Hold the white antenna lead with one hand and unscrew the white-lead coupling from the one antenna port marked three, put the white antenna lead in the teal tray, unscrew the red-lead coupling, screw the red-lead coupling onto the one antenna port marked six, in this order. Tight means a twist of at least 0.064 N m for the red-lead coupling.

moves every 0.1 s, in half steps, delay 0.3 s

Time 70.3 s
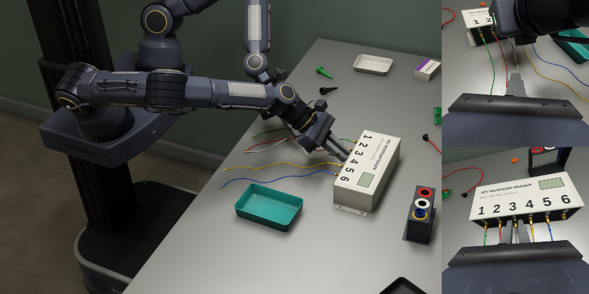C539 R557785578570564468453508412011e449715570 L528786606543558431415499447000e507700704

R498502502557498469486
R498496500536498479500
hold
hold
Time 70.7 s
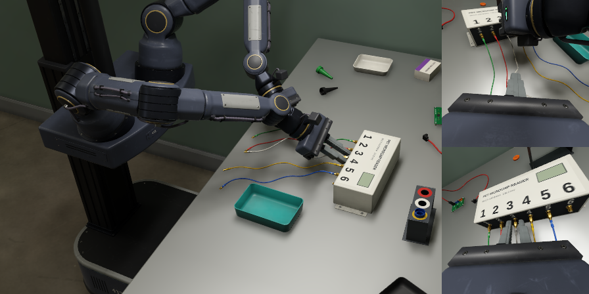C539 R557786579579560485456537418014e443720561 L528786605543558431415499447000e507700704

R498500500500500500500
hold
hold
hold
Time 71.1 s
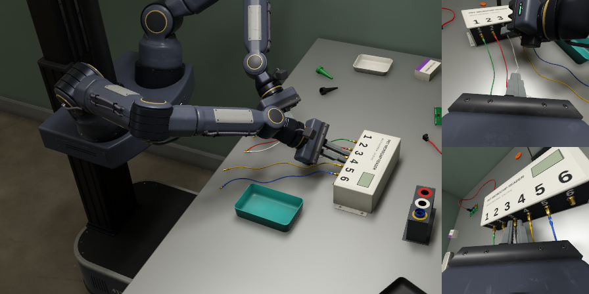C539 R557786579584554495461554425008e439725556 L528786605543558431415499447000e507700704

R496500500480500510500
R496500500462500521500
R494500500452502525500
R494500500452500525500e537470555
R494500500452500525500
R492498500454500523500
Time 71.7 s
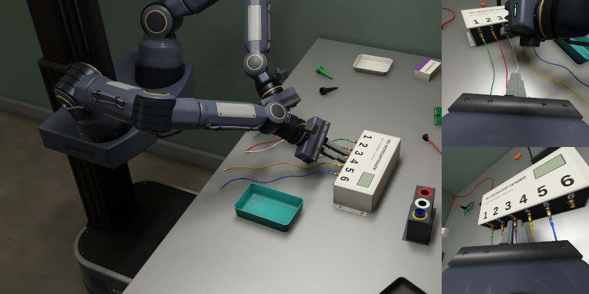C539 R557786579580559488457541419008e443720560 L528786605543558431415499447000e507700704

R494498500470500515500
R496498500
hold
R498498500500498500500
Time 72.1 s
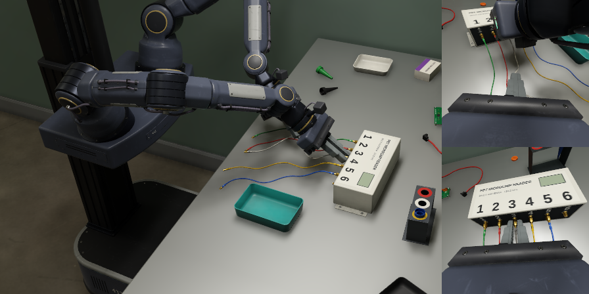C539 R556786579569564467453505412008e450715572 L528786605543558431415499447000e507700704

hold
hold
hold
hold
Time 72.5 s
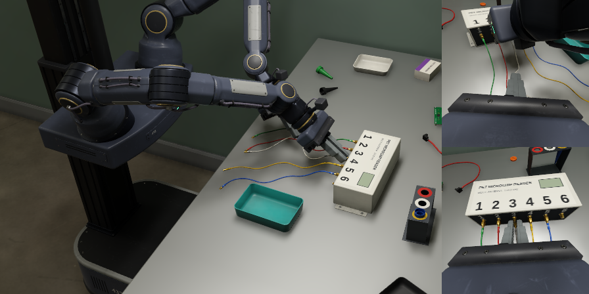C539 R556786579567564464453499412007e451714573 L528786605543558431415499447000e507700704

R498498502
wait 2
R496500504504500498500 L500496500
R492500506508500496500 L500492500
R486498506516500492500 L502486498
R480496508524500486500 L504482498
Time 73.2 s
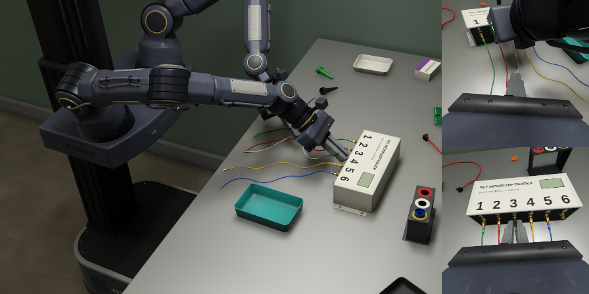C539 R556786579568564464453500411007e451714573 L528786605543558431415499447000e507700704

R476496508534500481500 L508472498500502498500
R476496510538500481500 L512462498500506500500
R476498510540500481500 L518448498502512500500
R476496510538500479500 L526438500504516502500
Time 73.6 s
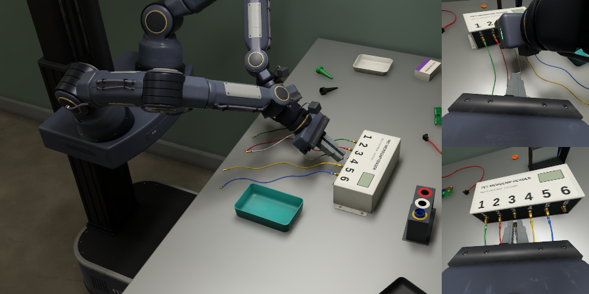C539 R553786581572563472454514412007e448714569 L529784605543558431415499447000e506698704

R480496506530500483500 L528432499504518502500
R486498504520500490515 L526432500502518502500
R494498504510500496500 L520448502502514500500
L512466502502508500500
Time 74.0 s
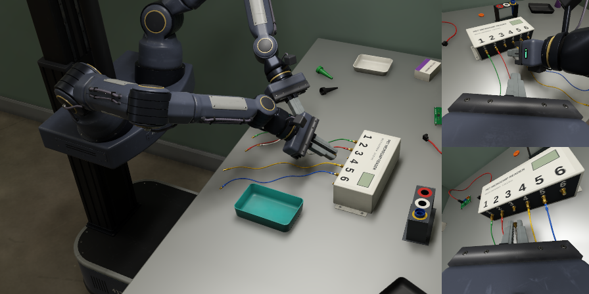C539 R549786583581558488458543420007e439717558 L533773605536559428411500455000e500690706

L504482500
hold
R492494498 L500496502
R486490498 L500490502500502500500
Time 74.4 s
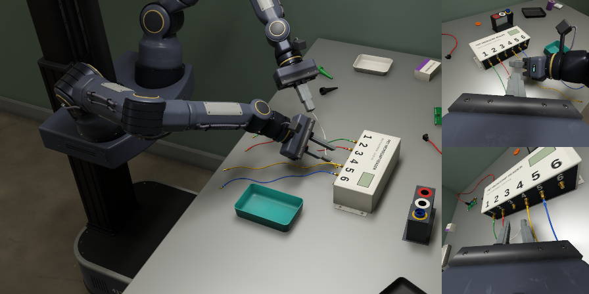C539 R548786583582556492459549423022e436720554 L537764605530560426407500462000e494682706

R476482498 L498480500500504500500
R466476499 L496472500500504500500
R452468489498498500500 L496460500502506500500
R440468479494496500495 L498454500502506500500
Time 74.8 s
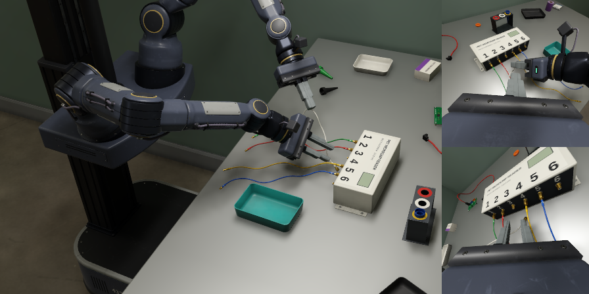C539 R546785583582556492459549423022e435720554 L537762605529561426407500463000e492681705

R421466466490492500500 L498444500504508502500
R407468452486488500500 L498440500504510502500
R395468436480484502500 L496436494504510500500
R385470426476482502500 L492444486502510500500
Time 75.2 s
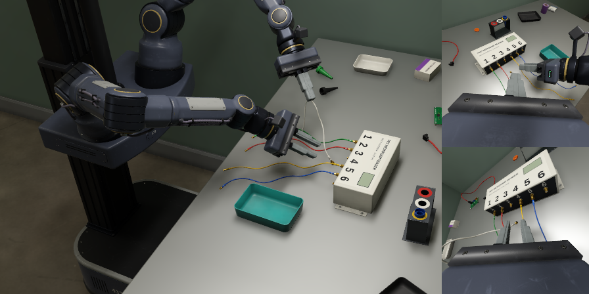C539 R536779580583556492460547421022e427713551 L537754604526561425406500467000e487676704

R380470422474480502500 L485452472502510500500
R378470422474480504500 L481462460502510502500
R378470422474480504500 L477470444502510500500e501504464
R383470424476480502500 L473480433500510500500
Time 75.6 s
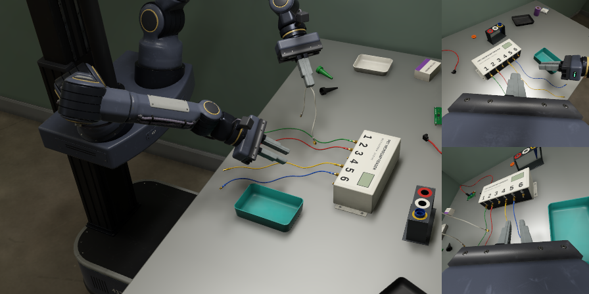C539 R514772567583556493469535412017e406701546 L536743603520563425403500474000e481671702

R380472422476480502500 L466488419500512500500
R380470422474480502500 L460494409500512500500
R391472430476482502500 L458496407500512500500
R405476438480484502500 L460498407498510500500
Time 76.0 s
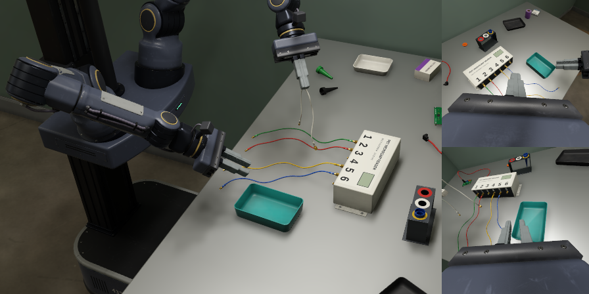C539 R490766552582557495481518403017e380689551 L531737590514564425402500481000e480671696

R433482457486488502500 L460498407498510500500
R457488473490492500500 L460498405498512500500
R480492488 L460496405500512498500
L462498409500510500500
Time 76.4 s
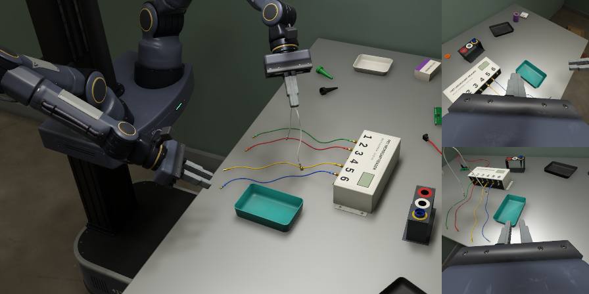C539 R469762538582558496493503400017e360684560 L523737571508564424401499489000e480675682

L464496419498510500500
L469498429498508500500
L475496442498506498500
L479496454500506500500
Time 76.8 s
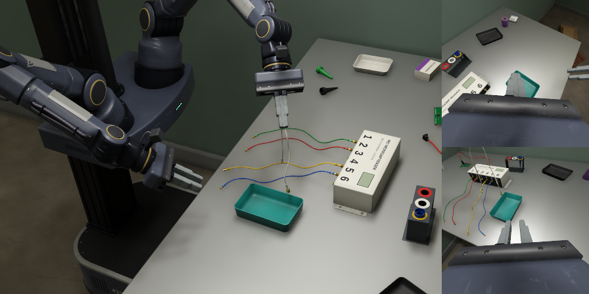C539 R465760535582558496495500400017e356684562 L515737551502565424400499497000e478682666

L485498470500504500500
L490498482498502500500
L496498494
hold
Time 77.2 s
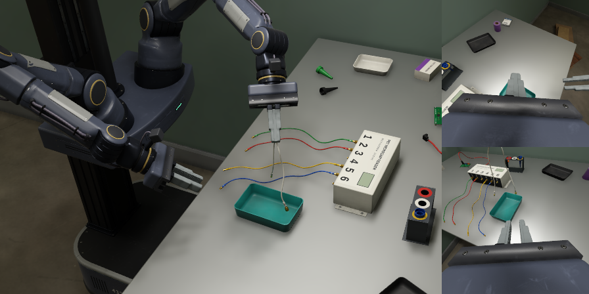C539 R465760535582558496495500400017e356684562 L510737540498565424400499502000e476689655

L500498502
hold
hold
hold
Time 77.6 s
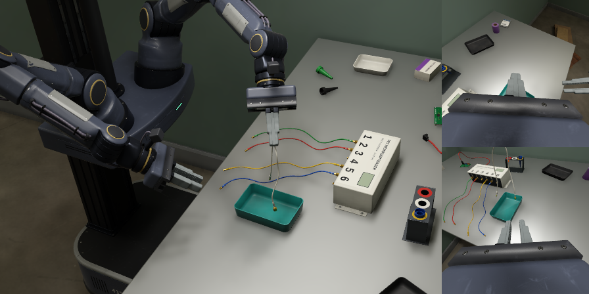C539 R465760535582558496495500400017e356684562 L509737538498564423400500502000e476691653

hold
hold
L500506504
L500514502
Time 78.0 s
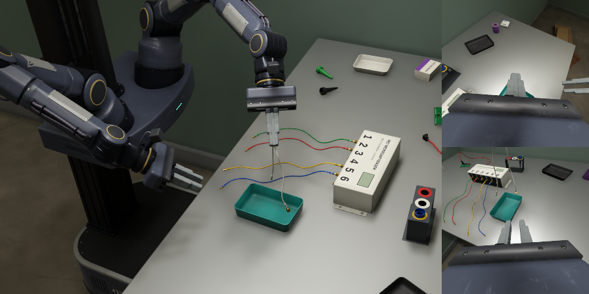C539 R465760535582557496495500400017e356684562 L509737538498564423400500502000e476691653

L500528498
L500536492502502500500
L502536484502504500500
L504528478502504500500
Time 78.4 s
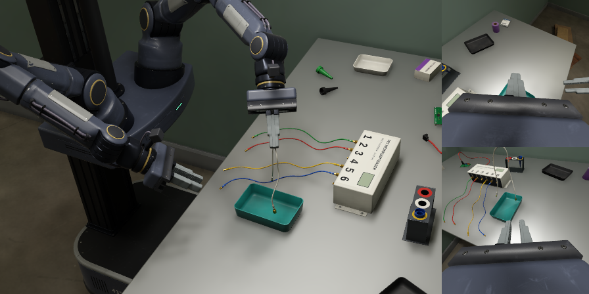C539 R465760535582557496495500400017e356684562 L509739538498564423400500502000e476691653

L506526476502504500500
L506528480504504500500
L504540488506504500500
L502548496506506500500
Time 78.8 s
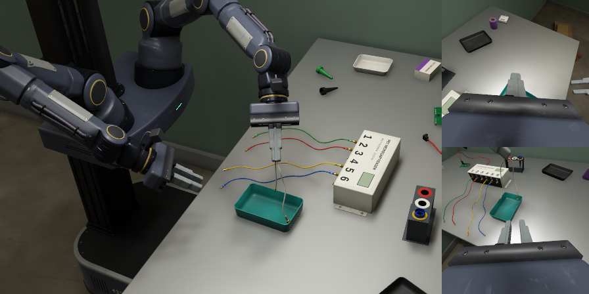C539 R465760535582558496495500400017e356684562 L510746534496565424400499505000e477697649

L496554508508508500500
L490550516510512502500
L479546528512518504500
L473544535512522506500
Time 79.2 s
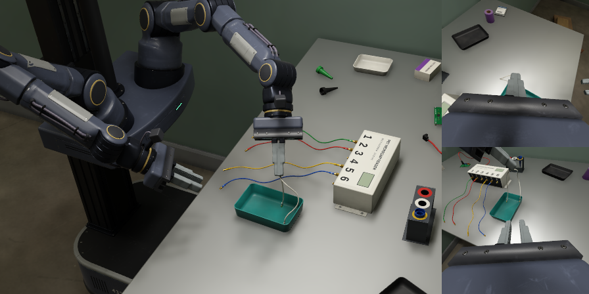C539 R465760535582558496495500400017e356684562 L511755531493569427400499508000e478707643

L467542537514522508500
L467544535516518510500
L467546533518514514500
L467548533518510516500
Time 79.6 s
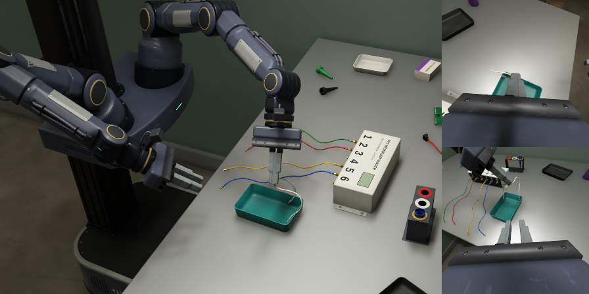C539 R465760535582558496495500400017e356684562 L507765536482574435402495521000e480710643

L469548531518506516500
L471548529520502516500
L477548526524492516500
L480546522524484514500
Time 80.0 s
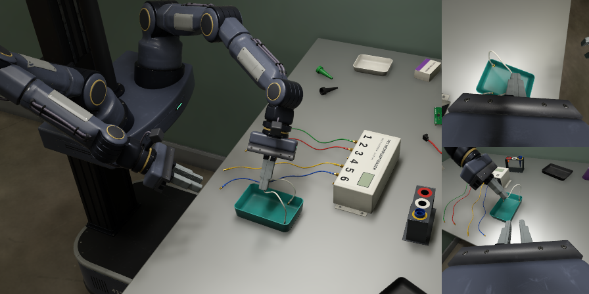C539 R465760535582558496495500400017e356684562 L500775542470579447406483528000e481714642

L484544520524478512500
L486542518524478510500
L490534516520480508500
L492522510512488504500
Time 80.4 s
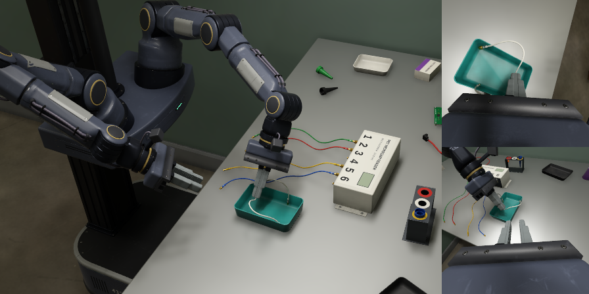C539 R465760535582557496495500400017e356684562 L496785547465584458406469518000e481719640

L496508506506494502500
hold
hold
hold
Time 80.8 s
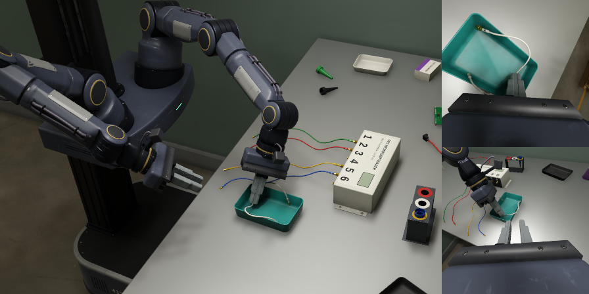C539 R465760535582558496495500400017e356684562 L494791549465587465407464503000e479722638

hold
hold
L498498504
L498498506
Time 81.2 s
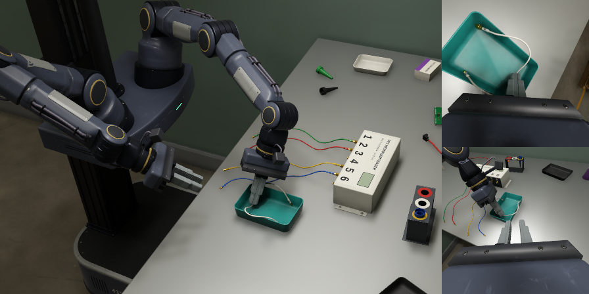C539 R465760535582557496495500400017e356684562 L494791549465587465407464502000e479722637

hold
hold
L500498502
hold
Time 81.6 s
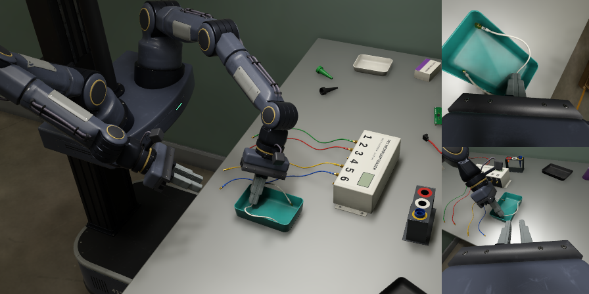C539 R465760535582557496495500400017e356684562 L494791549465587465407464502000e479722638

L500498502500500500511
hold
hold
L498498504
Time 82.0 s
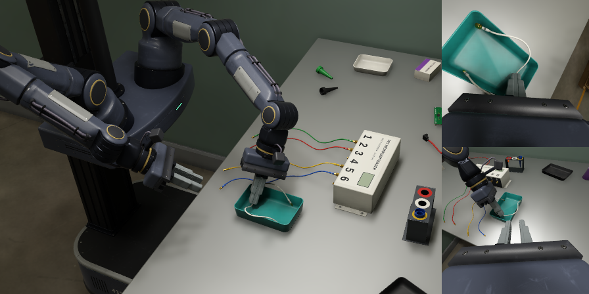C539 R465760535582557496495500400017e356684562 L494791549465587465407464502000e479722638

hold
hold
L500494502
L502486504498500498500
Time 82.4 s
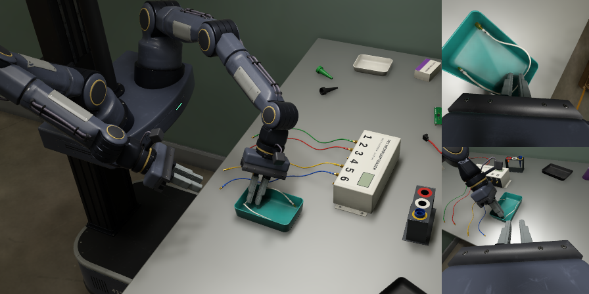C539 R465760535582557496495500400017e356684562 L494791549465587465407464502011e479722638

L504472504496500496500
L506456506492498494500
L512446508488498490500
L518438514482496484500
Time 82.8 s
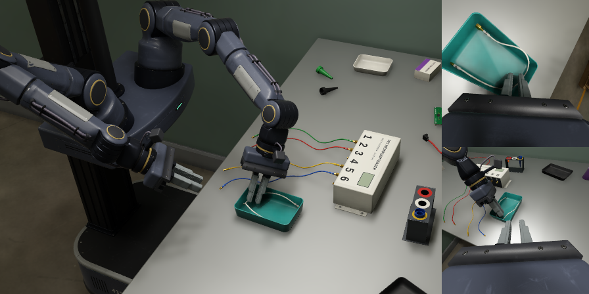C539 R465760535582558496495500400017e356684562 L494790549466587464407464502011e479721638

L524434520474496477500
L529432527465494473500e509398576
L531434531463494471500e514412582
L531436531463494471500
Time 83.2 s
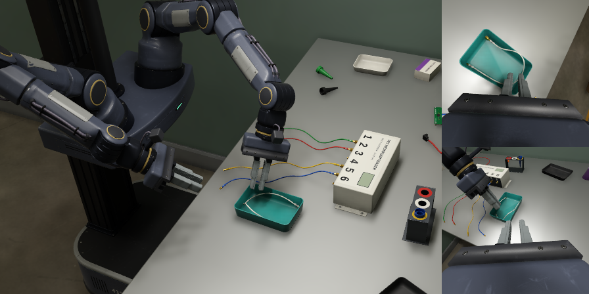C539 R465760535582557496495500400017e356684562 L498779551474585455404473504011e479708643

L524448526472494477500
L516462520480496482500
L508478512488498490500
L504490506
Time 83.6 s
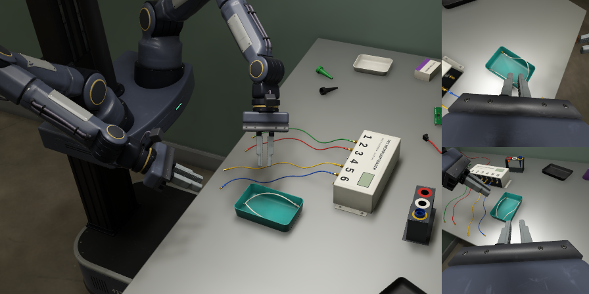C539 R465760535582557496495500400017e356684562 L504766556492575434400494504011e481690659

hold
hold
hold
R510500510502502500500 L502496516498498500500
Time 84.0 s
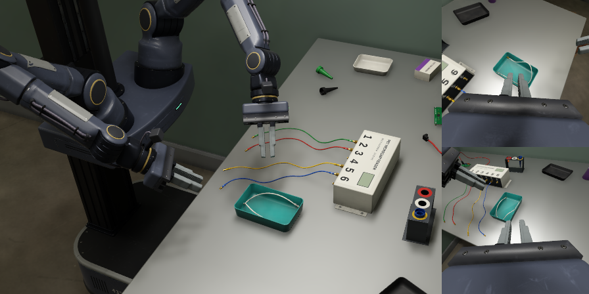C539 R465760535582557496495500400017e356684562 L506762558498570428400500503011e483685666

R526502519506504500500 L507492532
R551506539512508498500 L513488560496496500500
R573510553516512498500 L520484584496494500500
R593512566522516498500 L524480608496492498500
R601512572524518498500 L526476620496492498500
